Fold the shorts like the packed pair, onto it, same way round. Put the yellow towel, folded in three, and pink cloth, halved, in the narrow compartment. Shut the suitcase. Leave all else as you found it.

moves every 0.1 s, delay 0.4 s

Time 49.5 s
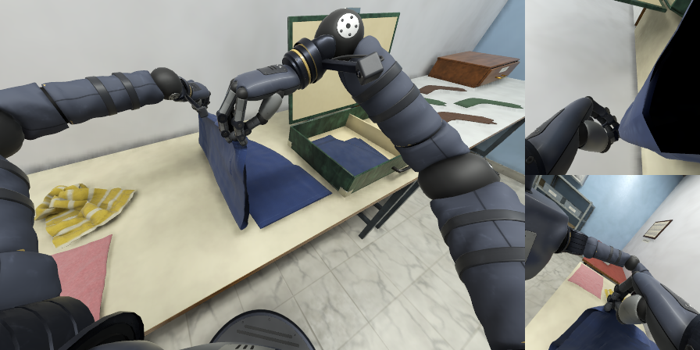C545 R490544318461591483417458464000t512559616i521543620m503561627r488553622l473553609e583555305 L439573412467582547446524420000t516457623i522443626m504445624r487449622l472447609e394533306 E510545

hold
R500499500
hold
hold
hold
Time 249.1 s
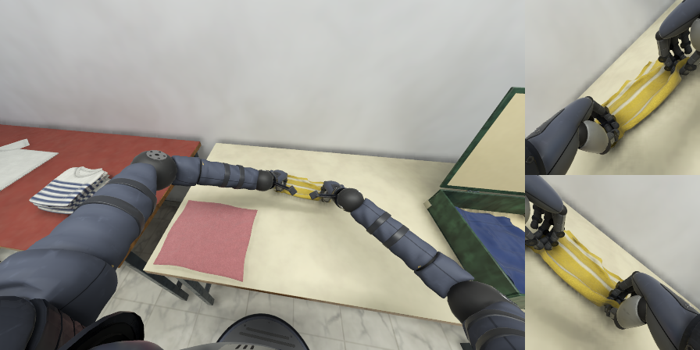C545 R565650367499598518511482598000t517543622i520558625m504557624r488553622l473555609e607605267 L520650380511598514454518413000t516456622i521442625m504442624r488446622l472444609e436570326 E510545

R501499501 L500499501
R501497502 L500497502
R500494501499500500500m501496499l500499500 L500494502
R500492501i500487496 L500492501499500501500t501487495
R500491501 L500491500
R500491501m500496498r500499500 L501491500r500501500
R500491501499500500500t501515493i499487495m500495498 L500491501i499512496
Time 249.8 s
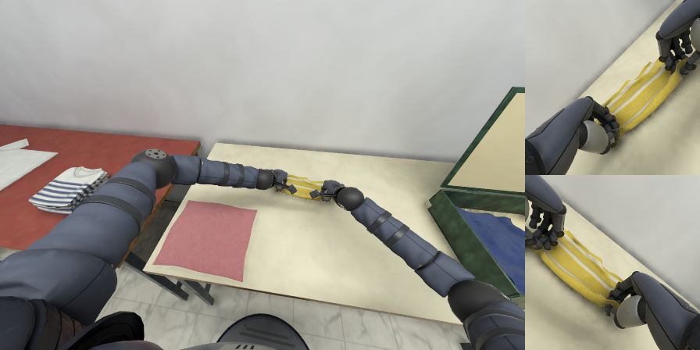C545 R565649367499599517511483598000t517543622i520558625m504556624r488552622l473555609e607605266 L520649380511598513454517413000t516456622i521442625m505443624r488446622l472445609e436570325 E510545

R500491501 L500491502499500500500l500501500
R500492501499500501500 L500492501
R500493500l500499500 L500492501t501486494m500504499e502491502
R500493500499500500500 L500493501
R500493501 L501494500499500501500
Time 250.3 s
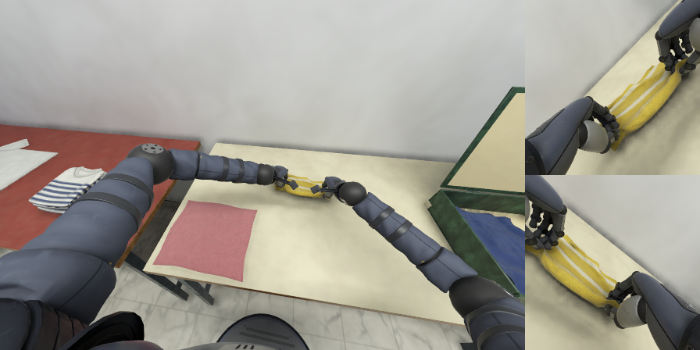C545 R565644367499599516511484598000t517543622i522558626m504555624r488551622l473554609e608603268 L520644380510599512454516413000t516456622i521442625m505443624r488447622l472445609e436566326 E510545

R500495501 L500495500m500504498r500501500
R500498500 Li499513495
hold
hold
hold
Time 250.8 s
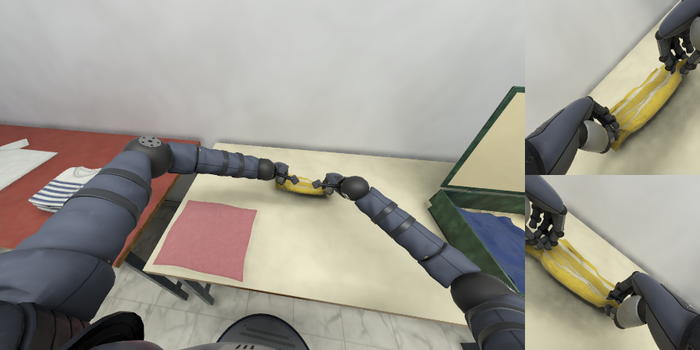C545 R565640368498599515511486598000t517543622i522557626m504555624r488551622l473553609e608602269 L520640381510599511454514412000t516456622i521442626m504444625r488447622l472446609e436562326 E510545

R500496501 L500496501
R501492502 L500491502
R501488503501500500500e502493504 L501488504501500499500
R501487504 L501487504
R501487505 L501486504
R501486505501500500500 L501485505
R501484505 L501483505501500500500
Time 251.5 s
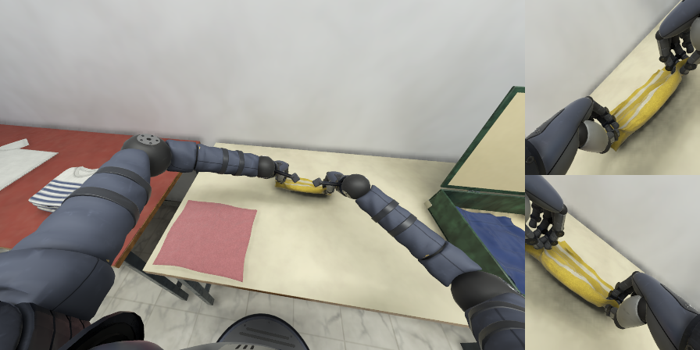C545 R565639368498599515511486598000t517543622i522557626m504555624r488551622l473553609e608601270 L520638381509599511454514412000t516456622i520442625m504444624r488448622l472446609e436560327 E510545

R501484504 L502482504
R501483504 L501482504501500499500
R501483503501500500500e501496503 L501482504e499488500
R500484502e502493504 L500483502e500487500
R500484501501500500500 L500483501501500500500e500488500
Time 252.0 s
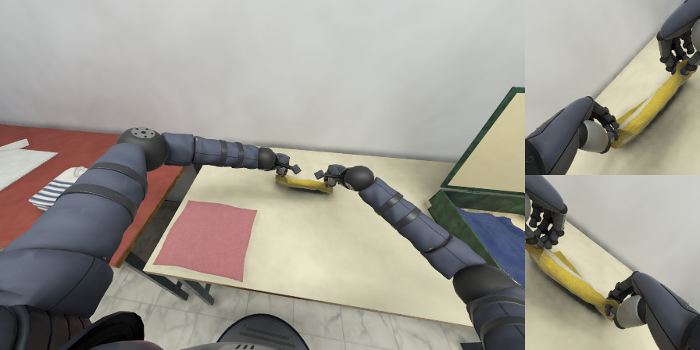C545 R565631371498599516511484598000t517543622i522557626m504555624r488551622l473553609e609598272 L521630384510599512454516412000t516456622i520442625m504444624r488448622l472446609e435556327 E510545

R501483500 L500482500
R500483499 L500481500
R500481500501500500500 L500480499
R500480499 L499480499501500499500
R499480498 L499479499
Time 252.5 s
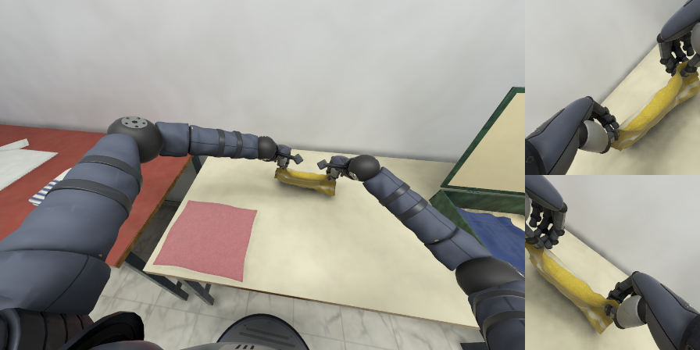C545 R566623372498598517512483598000t517543622i522557626m504555624r488551622l473553609e610595275 L521621385511598513454517413000t516456622i520442625m504444624r488448622l472446609e435550327 E510545

R499480499501500499500 L499478499
R499480499 L500479498
R500480498 L500480498501500500500e498487498
R500482498501500500500 L500482498e498488498
R500485499 L500483499e498490498
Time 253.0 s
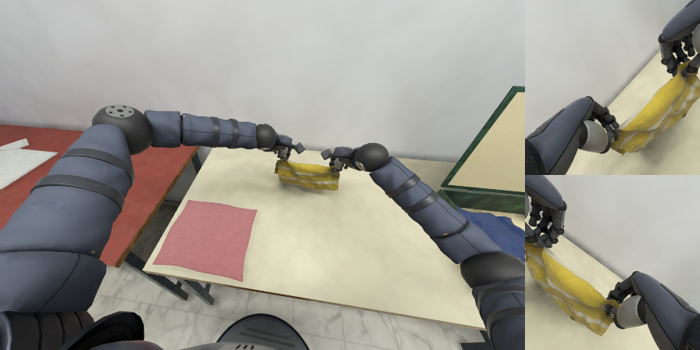C545 R566611372498598519512482598000t517543622i522557626m504555624r488551622l473553609e611591276 L521609385512598515455519413000t516456622i520442625m504444624r488448622l472446609e432544326 E510545

R500487499 L500486499501500499500e497493498
R499489499 L499489500
R499494499501500500500 L499494500
R500498500
R501500500500500500500
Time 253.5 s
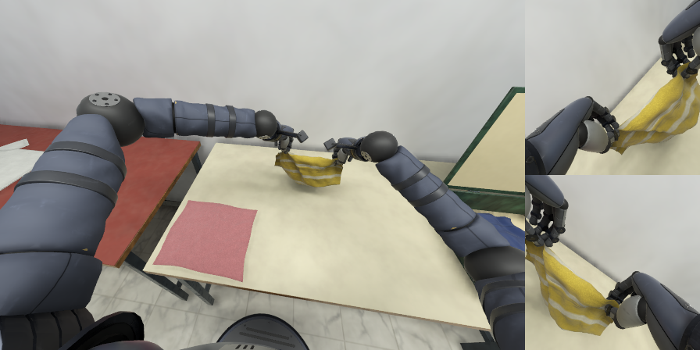C545 R566602371499598521511480597000t517543622i522557626m504555624r488551622l473553609e611588278 L521599385512598516455520413000t516456622i520442625m504444624r488448622l472446609e431538325 E510545

hold
hold
hold
R499494499501500500500 L500494498501500499500
R499488498502500500500 L500488497502500499500
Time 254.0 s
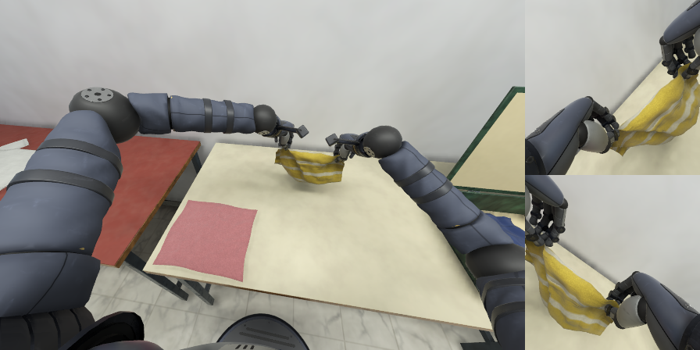C545 R566598371499598521511479597000t517543622i522557626m504555624r488551622l473553609e612586279 L521596385513598517455521413000t516456622i520442625m504444624r488448622l472446609e430537324 E510545

R500483497503500500500 L499483497502500499500
R500481496503500499500 L499481497502500499500
R500479496503500499500 L499479497503500499500
R500478497502500500500e503489502 L499478497503500499500e495488495
R499477496502500500500 L499476496502500499500e495486495
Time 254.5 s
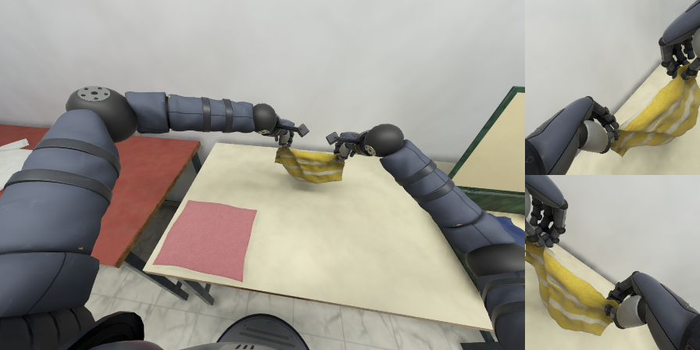C545 R565596371499597522511478597000t517543622i522557626m504555624r488551622l473553609e612586279 L521593384514597518455523414000t516456622i520442625m504444624r488448622l472446609e430536324 E510545

R499475496503500500500 L499475496502500499500e495487495
R499474496503500500500 L499474496502500498500e495488495
R499472496502500499500 L500473496502500498500
R499472496502500499500 L499472496502500499500
R499472495503500500500 L499471496503500499500
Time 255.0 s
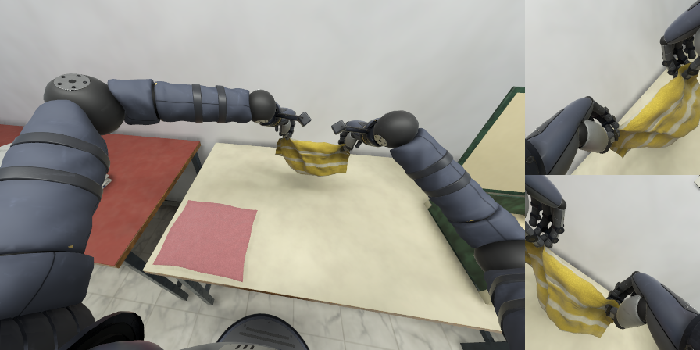C545 R565585369500596527511473596000t517543622i522557626m504555624r488551622l473553609e613581280 L521582382516596523455527415000t516456622i520442625m504444624r488448622l472446609e427530322 E510545

R500472495503500500500 L499472496
R500472496503500500500 L499472495502500499500
R499473496502500500500 L499473496503500499500e497487494
R498473496502500499500 L499473496503500499500e497487493
R499474496503500499500 L499474496502500498500e498489494
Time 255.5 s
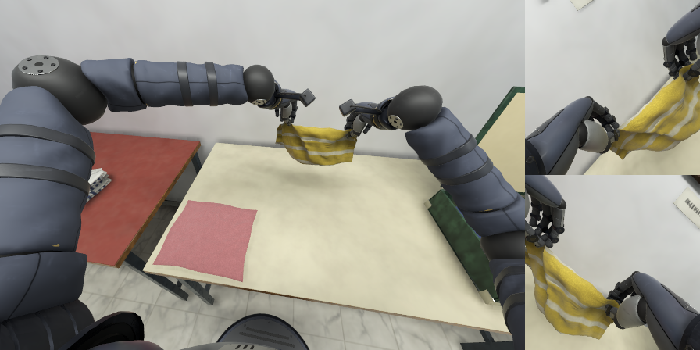C545 R565570367500595532511468594000t517543622i522557626m504555624r488551622l473553609e613575283 L520567381518595527456532416000t516456622i520442625m504444624r488448622l472446609e424524319 E510545

R499475496503500500500 L499476496502500498500
R500476496503500500500 L499476497502500499500
R500479496 L499479497502500499500
R500481497502500500500 L499481497503500499500
R499483497503500500500 L499483497503500499500
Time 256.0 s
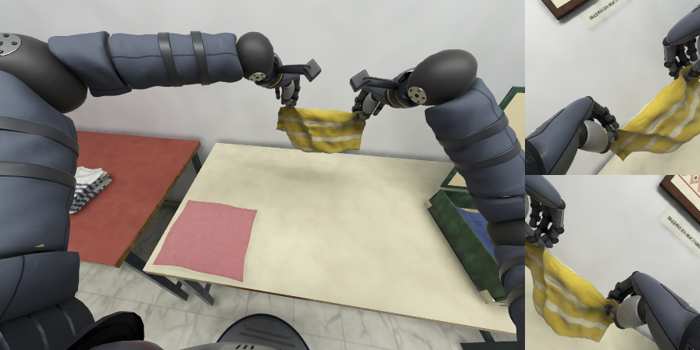C545 R565555365501593537511463592000t517543622i522557626m504555624r488551622l473553609e613569286 L520552378520593531457537418000t516456622i520442626m504444624r488448622l472446609e423518316 E510545

R499485498503500499500 L500485497502500499500
R500488498503500499500 L500488498502500499500
R500493499 L500493499
hold
hold
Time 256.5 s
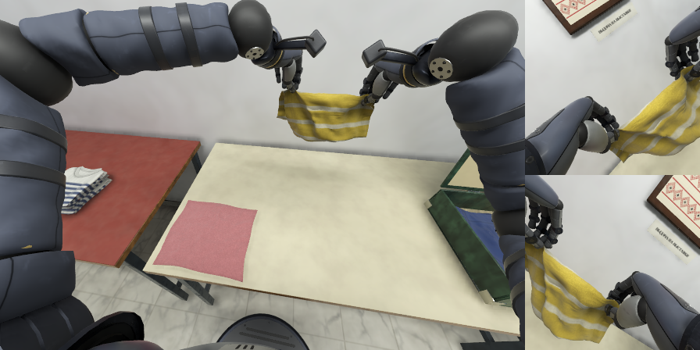C545 R565543363501591542511458590000t517543622i522557626m504555624r488551622l473553609e612563288 L520541377522591536458542419000t516456622i520442626m504444624r488448622l472446609e422514314 E510545

L500500500
hold
hold
B500500498
B500500493
B500500485
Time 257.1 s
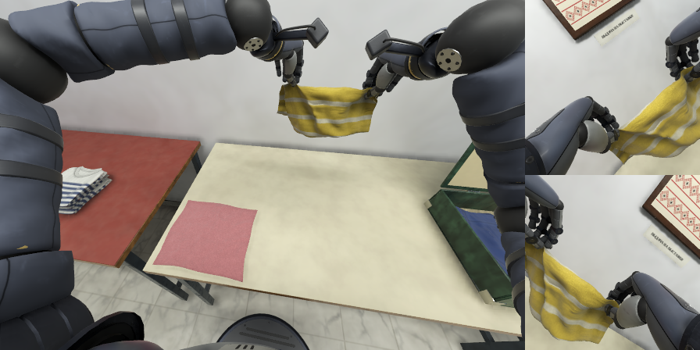C545 R565540363502590544510456589000t517543622i522557626m504555624r488551622l473553609e611562288 L520537377523590537458544420000t516456622i520442626m504444624r488448622l472446609e421513313 E510545

B500500478
R502500499 L502500499 B500500471
B500500465
R501499499 B500500459
R501499499 B500500453
L501500500 B500500447
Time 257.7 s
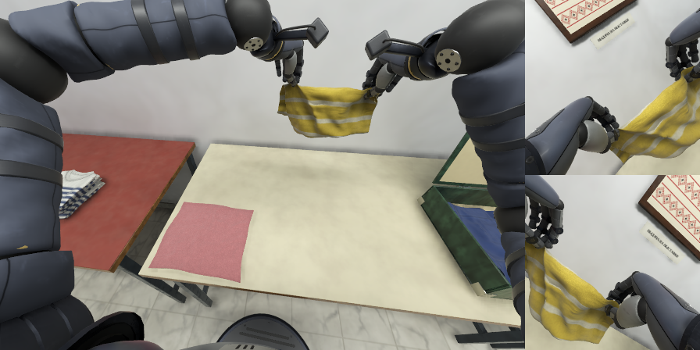C545 R565540363502590544510456589000t517543622i522557626m504555624r488551622l473553609e612562288 L520537377523590537458544420000t516456622i520442626m504444624r488448622l472446609e422513313 E510545

R501500499 B500500442
B500500438
R501500499 L501499499 B500500434
B500500429
B500500426
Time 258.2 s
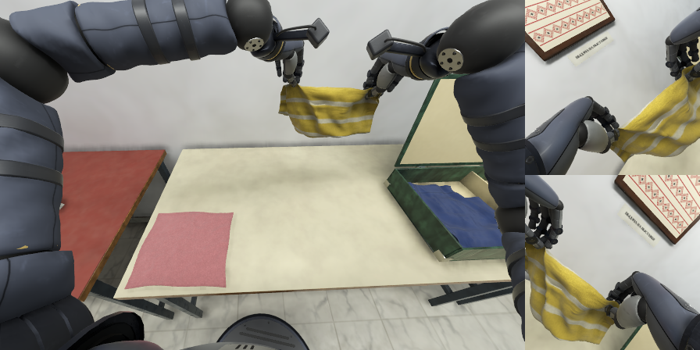C545 R565540363502590544510456589000t517543622i522557626m504555625r488551622l473553609e612562288 L520538376523590537458544420000t516456622i520442626m504444624r488448622l472446609e422513313 E510545

B500500423
B500500420
B500500418
B500500417
B500500416
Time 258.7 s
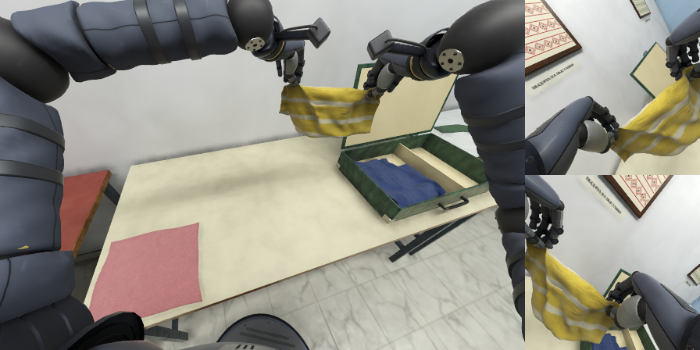C545 R565540363502590544510456589000t516543622i522557626m504555625r488551622l473553609e612562287 L520537376523590537458544420000t516456622i520442626m504444624r488448622l472446609e422513313 E510545

L500500499500501499500 B500500416
B500500417
B500500418
B500500419
L500499499 B500500421
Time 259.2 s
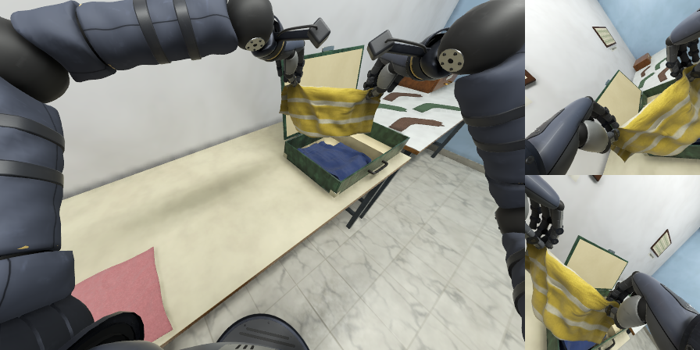C545 R565540363502590544510456589000t516543622i522557626m504555625r488551622l473553609e612562287 L520537376523590537458543420000t516456622i520442626m504444624r488448622l472446609e422513313 E510545

Le501496498 B500500424
B500500427
B500500430
B500500435
B500500440
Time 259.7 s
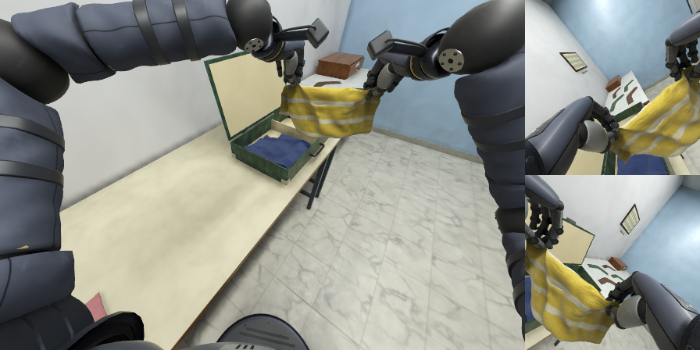C545 R565540363502590544510456589000t516543622i522557626m504556625r488551622l473553609e612562287 L520538376524590537458544420000t516456622i520442626m504444624r488448622l472446609e422514313 E510545

L498500500 B500500445
B500500450
B500500456
B500500462
R499500500 B500500468
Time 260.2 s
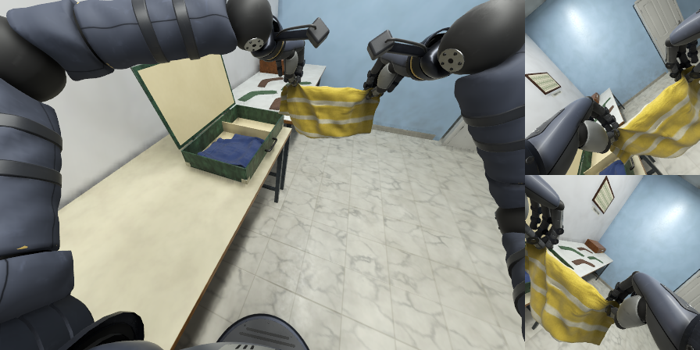C545 R565540363502590544510456589000t516543622i522557626m504556625r488551622l473553609e612562288 L520537376524590537458544421000t516456622i520442626m504444624r488448622l472446609e422513313 E510545

B500500475
R498500500 L498500500500499500500 B500500482
B500500488
R498499501
L499499500 B503500499
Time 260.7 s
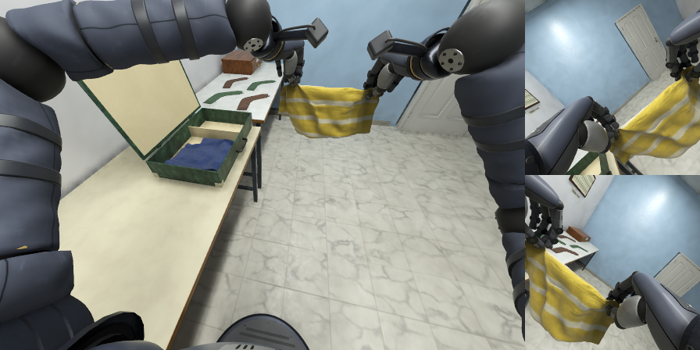C545 R565540363502590544510456589000t516543622i522557626m504556625r488551622l473553609e612562288 L520537376524590537458544421000t516456622i520442626m504444624r488448622l472446609e421513313 E510545

R499500500 B507500501
B513500501
B519500501
B526500501
B531500500
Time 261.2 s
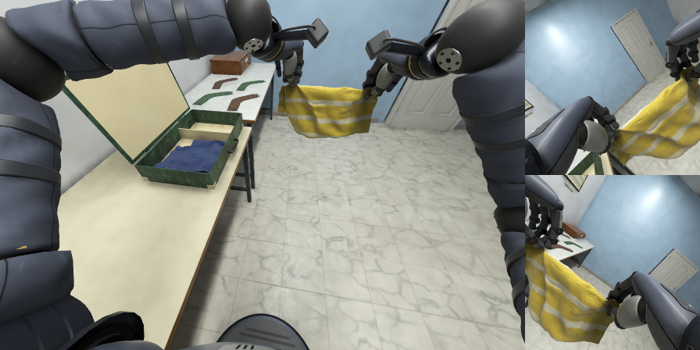C545 R565540363502590544510456589000t516543622i522557626m504556625r488551622l473553609e611562288 L520537377524590537459544420000t516456622i520442626m504444624r488448622l472446609e421513313 E510545

B536500500
B540500500
B545500501
B550500501
B554500501
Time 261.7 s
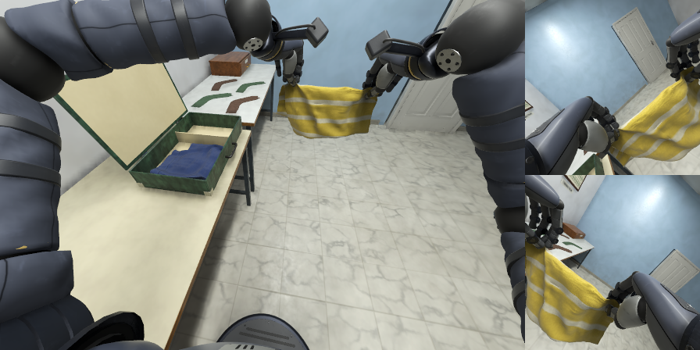C545 R565540363502590544510456589000t516543622i522557626m504556625r488551622l473553609e612562288 L520537377524590537459544420000t516456622i520442626m504444624r488448622l472446609e421513313 E510545

B557500501
L500501501 B561500501
B564500500
B566500500
B568500501
